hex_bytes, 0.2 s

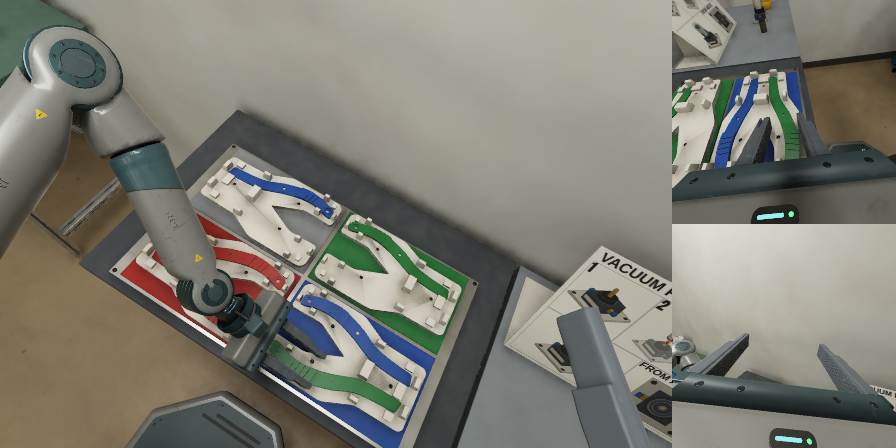R 249 234 49, 0 7 100, 97 24 -2, 128. L 48 754 92, 69 63 -35, -45 0 -89, 48. Base. Camera 803, 11 88 47, 99 -13 0

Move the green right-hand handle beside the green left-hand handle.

7FF8028058008008000007FA80B7FE80480C802A09800800800
